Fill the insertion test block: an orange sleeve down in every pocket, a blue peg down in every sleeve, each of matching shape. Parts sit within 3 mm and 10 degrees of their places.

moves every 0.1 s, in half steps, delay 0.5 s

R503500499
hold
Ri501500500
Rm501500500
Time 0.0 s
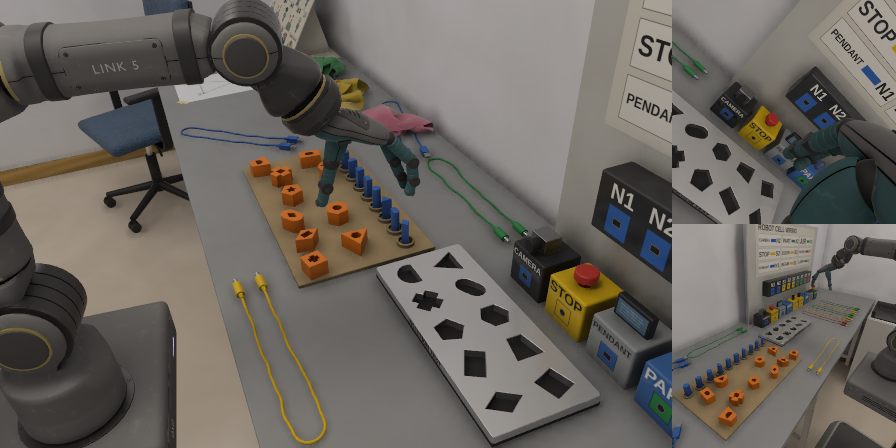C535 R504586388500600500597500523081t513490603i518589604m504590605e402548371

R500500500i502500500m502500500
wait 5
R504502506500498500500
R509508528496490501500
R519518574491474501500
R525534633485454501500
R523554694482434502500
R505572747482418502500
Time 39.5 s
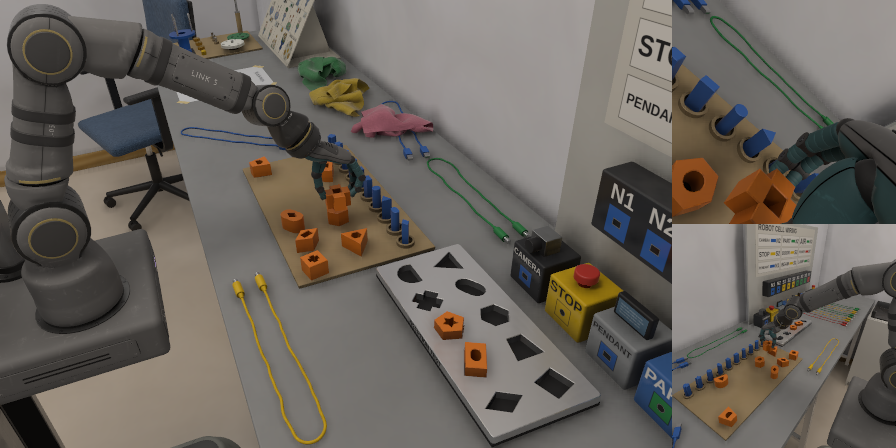C535 R496636465500600501599500514038t512513605i520564606m506564605e406552434

R585508366498546499500
R578516376498542499500
R557534410499532497500t503523495
R533548450
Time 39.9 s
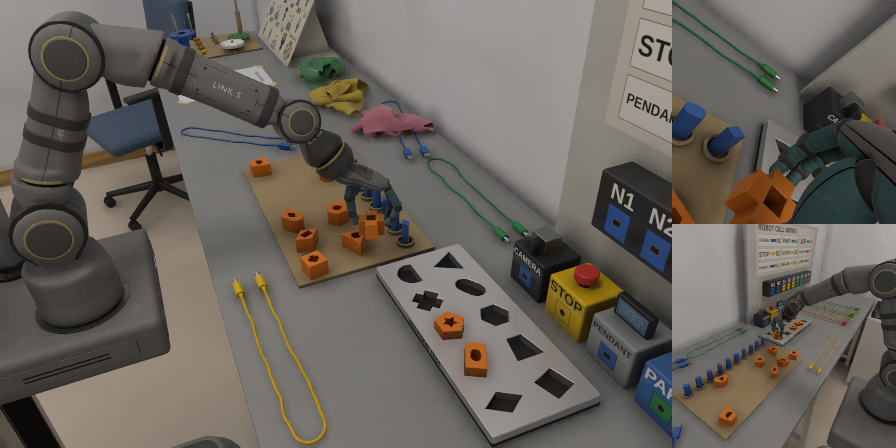C535 R510636442500600500599500488038t512513605i520564606m506564605e415556433

R515542478
R505524494
hold
hold
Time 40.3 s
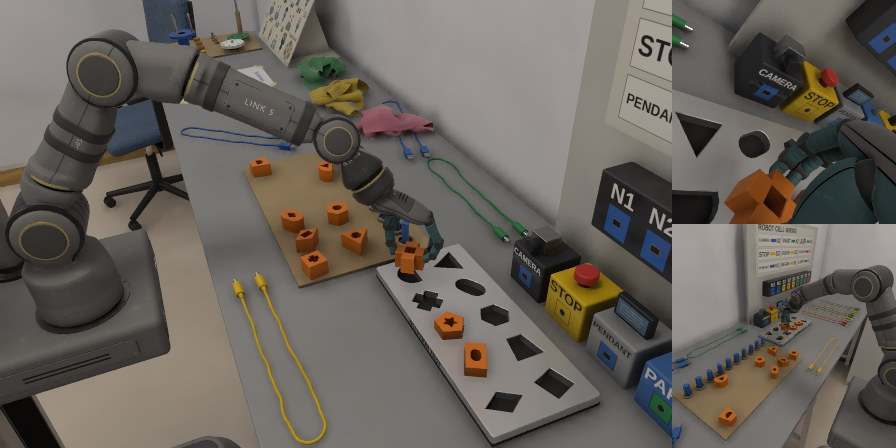C535 R524638421499600500593501463038t512513605i520564606m506564605e427563432

hold
hold
hold
hold
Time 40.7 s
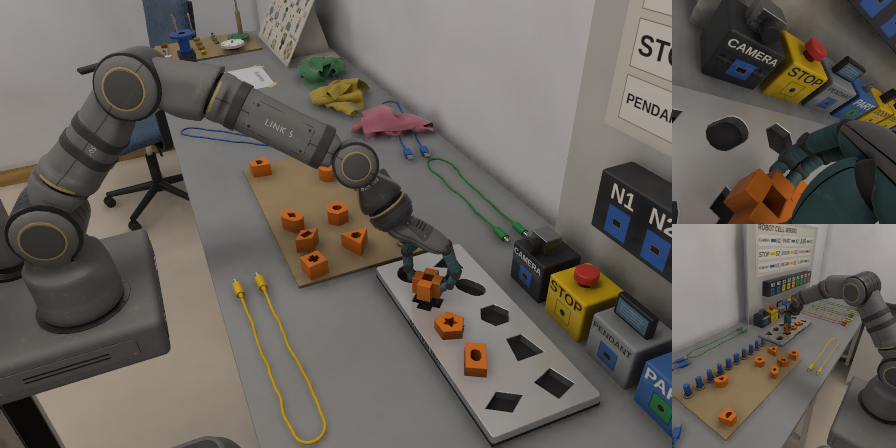C535 R527644416500600500591500458038t513513605i520564606m506564605e430566432

R499500502
hold
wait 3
R500504500
R500508500
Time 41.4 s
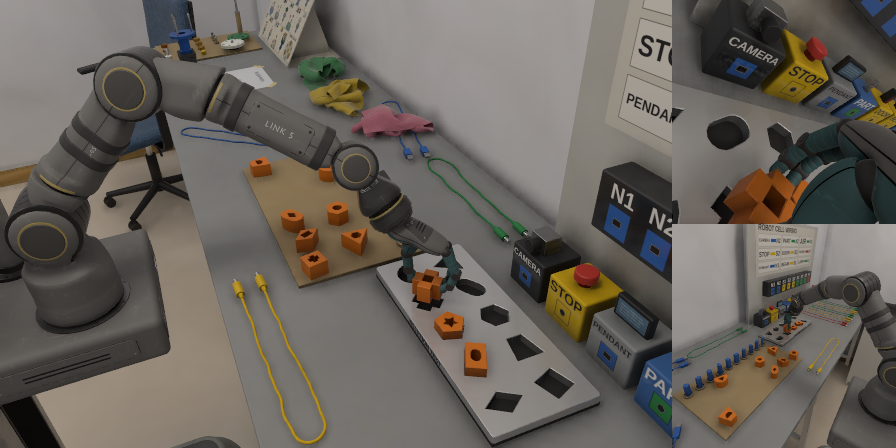C535 R527644417501600500591499458038t513513605i520564606m506564605e430566433

R500512500
R500512500502500501500
R500514500
R500514500
R500514500t501523495
R500514500
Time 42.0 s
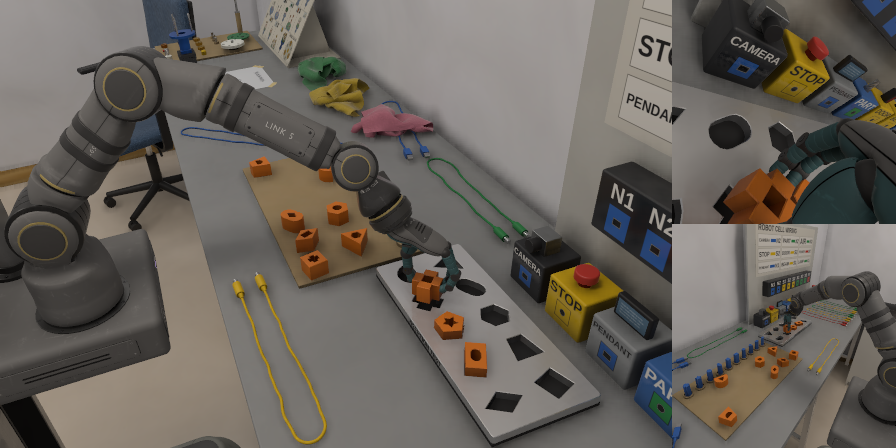C535 R526645417501600500591499458038t513513605i520564606m506564605e430566433

R500514500
R500514500
R500516500
R500514500
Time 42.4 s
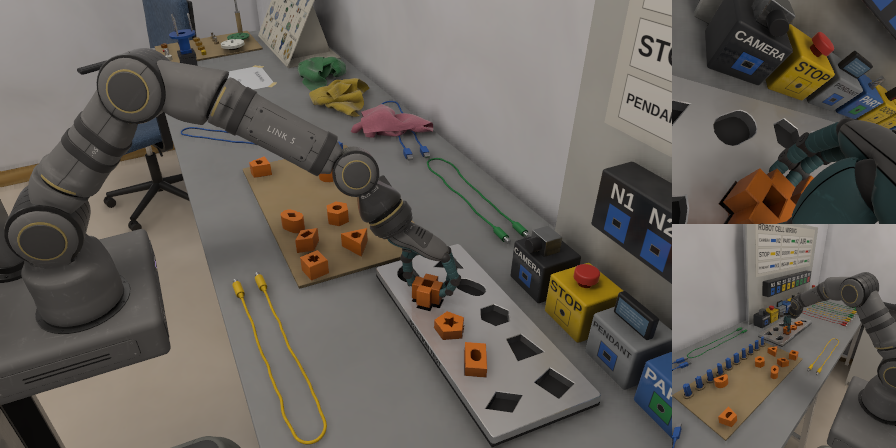C535 R526648417500600501591500458038t513513605i520564606m506564605e431567433

hold
hold
hold
hold
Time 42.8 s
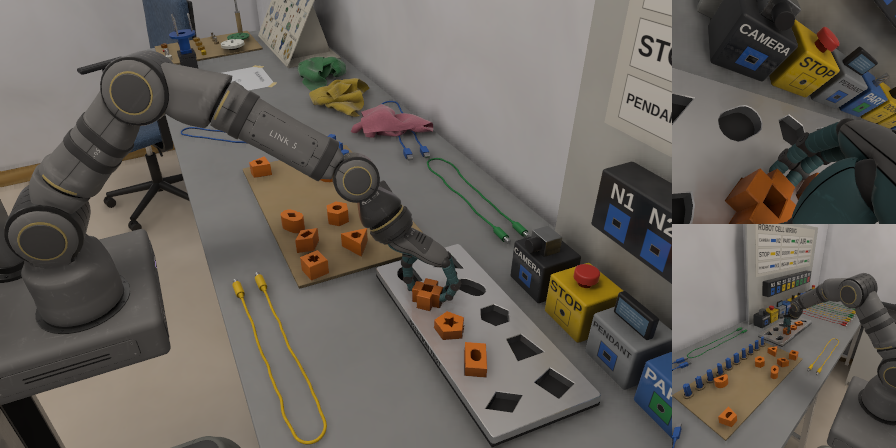C535 R527650417500600501591500458038t513513605i520564606m506564605e432568433

Rt500512498i499494499m500494499
R500498500t500499500i500499500m500499500
R500496500i500501500m500501500
R500492500t500499500i500502500m500502500
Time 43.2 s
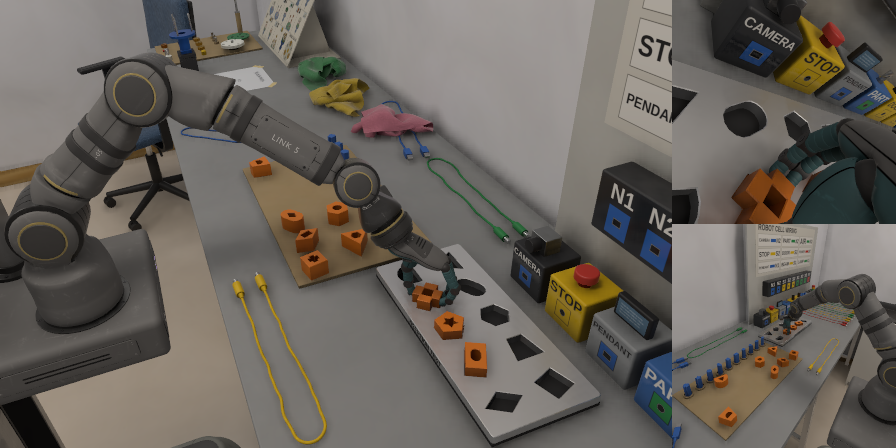C535 R527651417500600501591500458039t513513605i520564606m506564606e432568433

R500476500t500499500i500502500m500502500
R498458504t500498500i500503500m500503500
R491436518t500497500i500504500m500503500
R482424542499496502500t500498500i500503500
R468442580499492502500i500501500
R456468614499488502500e452470530
R447490637500486500500
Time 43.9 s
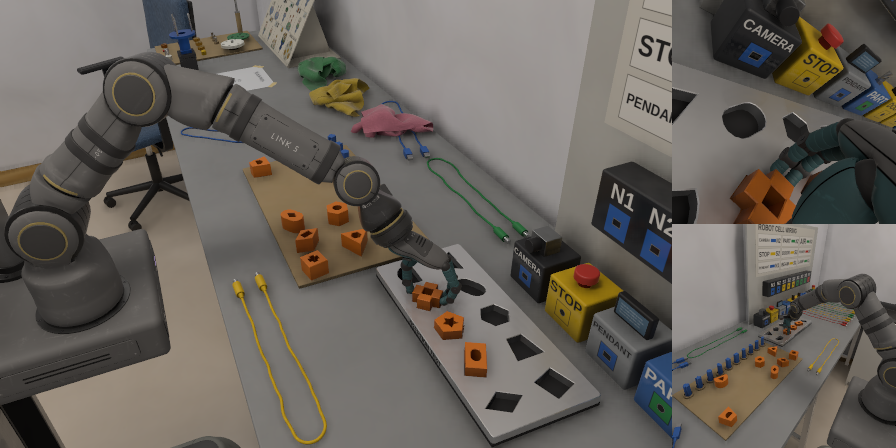C535 R527649417500600501591500459043t513511605i520567606m506567606e431567433

R444498644500486500500
R442502647500484500500
R440504647499484502500t500501500
R442502647500484500500
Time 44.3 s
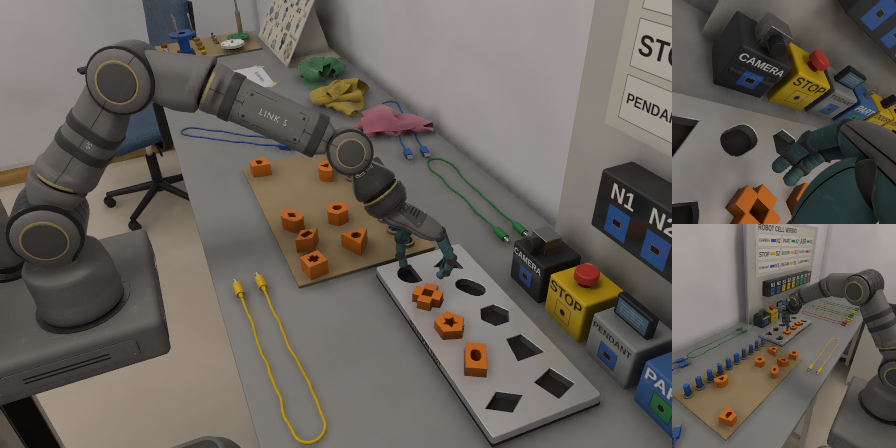C535 R523639425500600500592500461048t513509605i520570606m506569606e424562436

R443502646500484500500
R441502645500486500500
R441504645500486500500
R442504647499484502500
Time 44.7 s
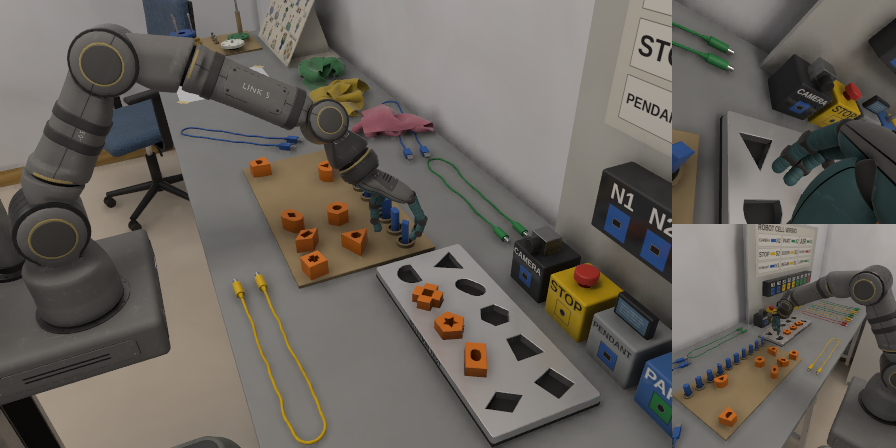C535 R514639449500600500595500469048t513509605i520570606m506569606e417559443

R442502647499484502500
R442502647502484501500
R442502647502484501500
R444502644500484500500
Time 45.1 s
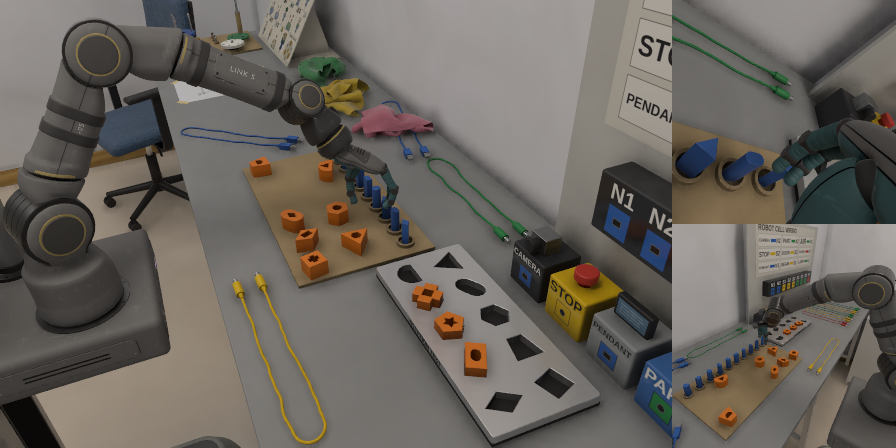C535 R504639474500600500597500477048t513509605i520570606m506569606e412559450

R444502638500486500500
R453502615500488500500
R463502589502490501500
R478500554
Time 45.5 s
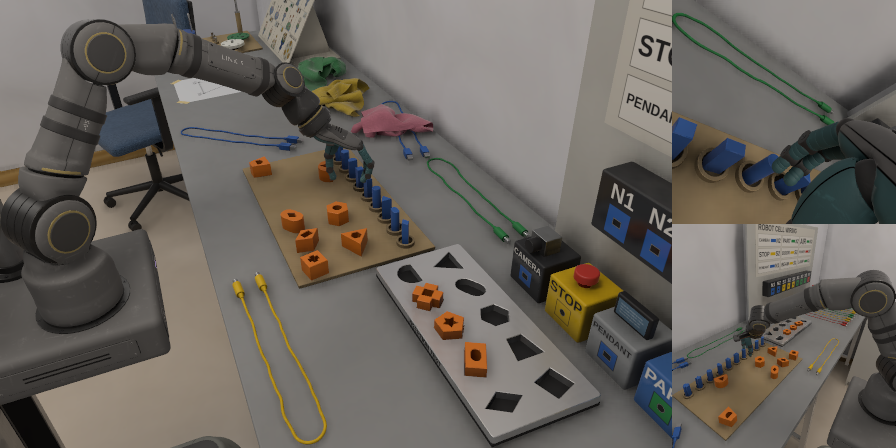C535 R495640498500600500599500486048t513509605i520570606m506569606e410562458

hold
hold
hold
hold
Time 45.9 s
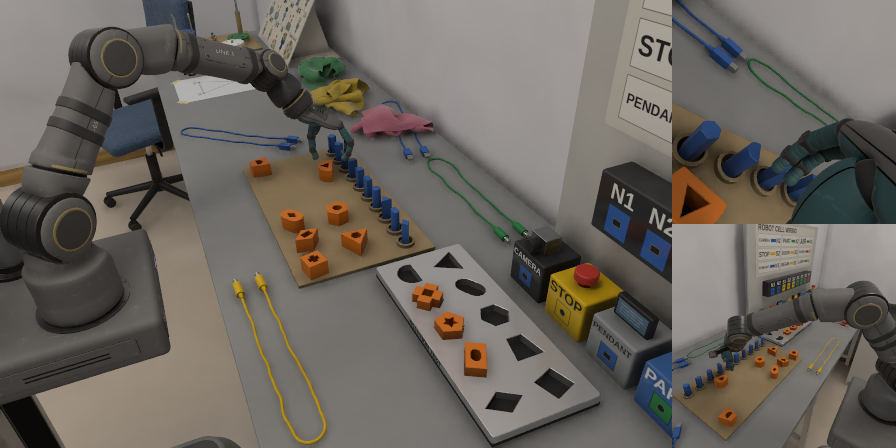C535 R486640520500600499600500494048t513509605i520570606m506569606e409568466

hold
hold
hold
R502498496
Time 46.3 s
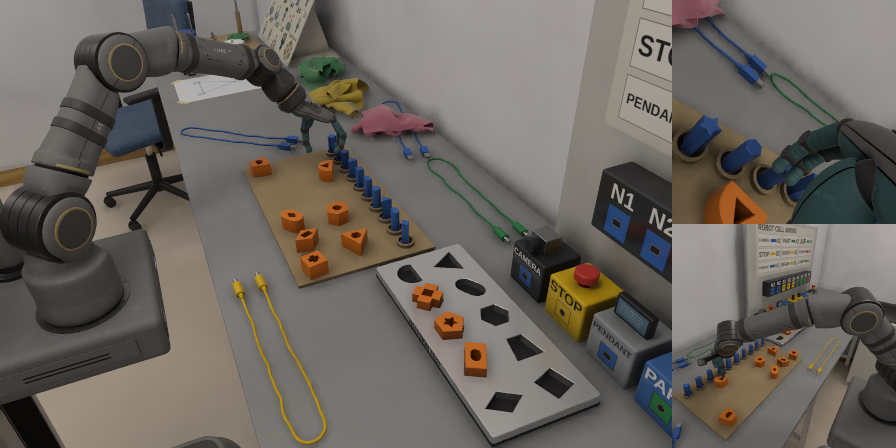C535 R484640525499600500600501496048t513509605i520570606m506569606e409569467

hold
hold
R502524496
R502550496501498498500
R502566496
R501562498
R501542498
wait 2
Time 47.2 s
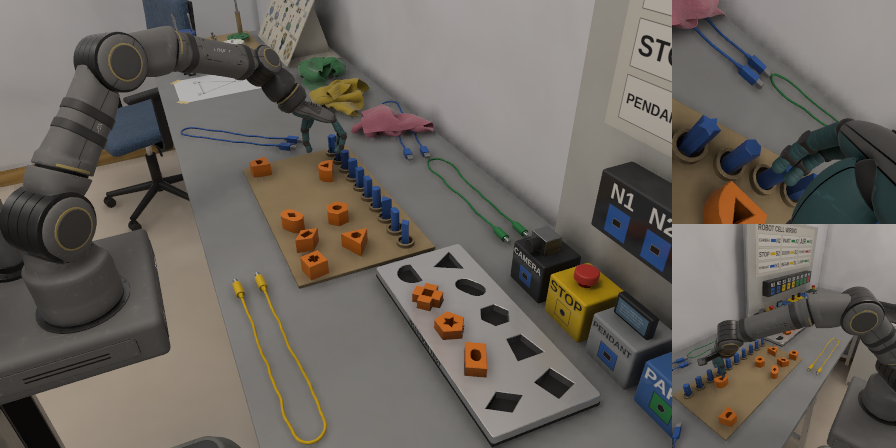C535 R484642525500600500600500496048t513509605i520570606m506569606e409570468

hold
hold
Rt500505500i500496500m500494500
hold
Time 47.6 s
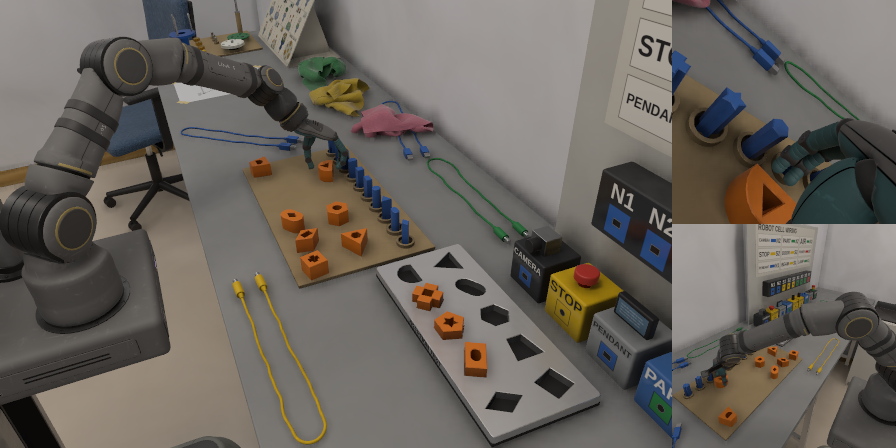C535 R484651525500600500600500497048t513509605i520570606m506569606e409572470

Ri500495500
Rt500504500i500494500m500494500
Rt500504500i500494500m500494500
Rt500504500i500494500m500494500
Rt500505500i500494500m500494500
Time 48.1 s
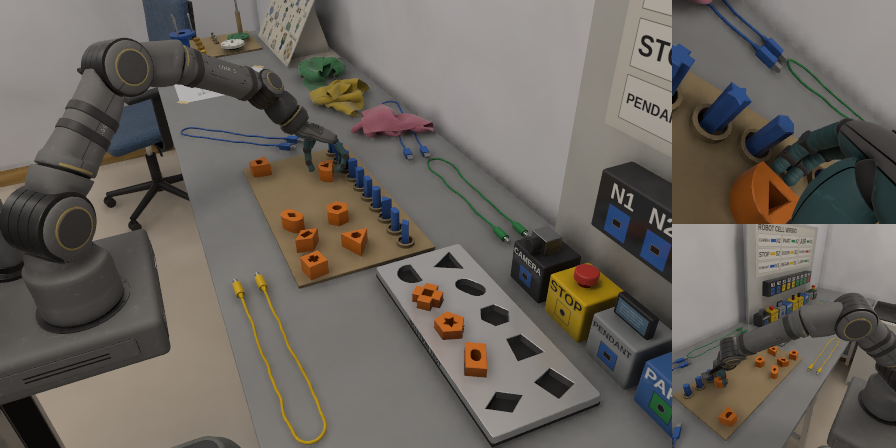C535 R484652525500600500600500497043t513511605i520568606m506567606e409572470

Rt500500499i500494500m500499500
Rt500502499i499498499m500498499
Rt501511498i499496499m499495498
Rt502520496i499493498m499491497
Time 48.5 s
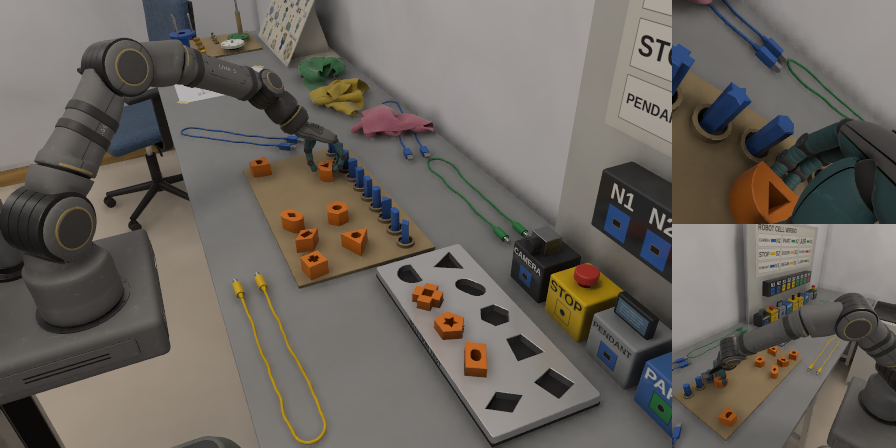C535 R484652525500600500600500497032t513516605i520561606m506560606e409572470

Rt502524494i499489497m499489496
hold
Ri498488497m500488496
hold
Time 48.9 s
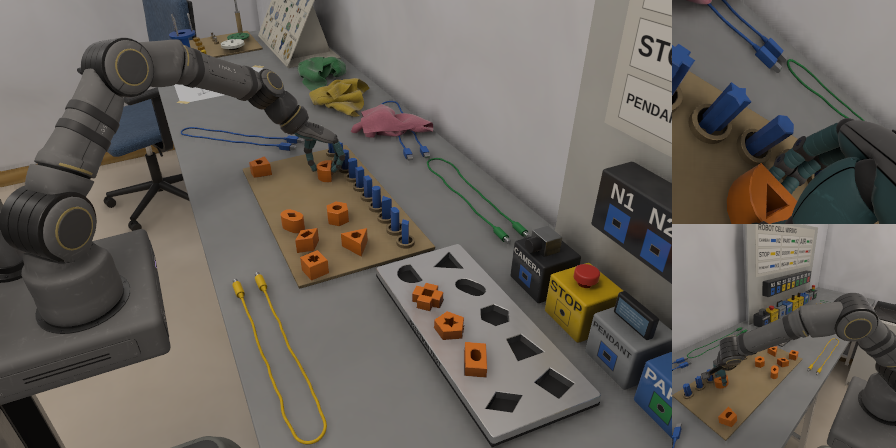C535 R484652525500600500600500497030t513515604i520558606m506558606e409572470

hold
R501472498
R503444495
R507410481500498500500
R516398459500494500500
R532420420500490500500
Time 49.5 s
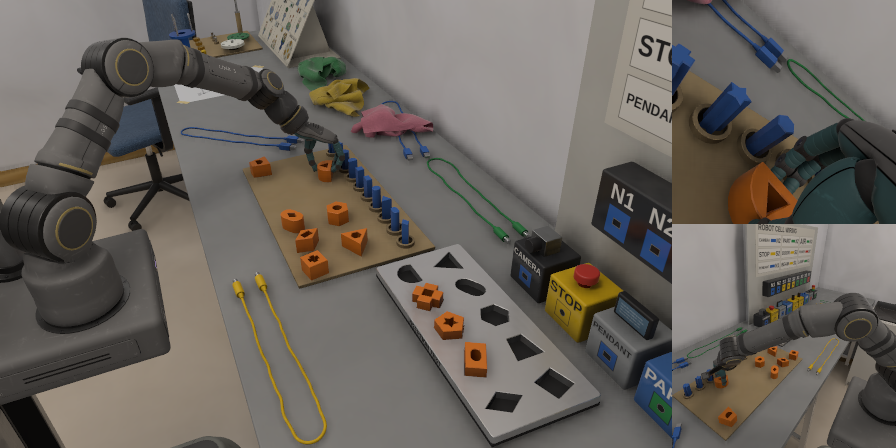C535 R484652525500600500600500497027t513518605i520557606m506556606e409572470

R545456384500484500500
R556486361500482500500
R559498351500480500500
R560502349500480500500
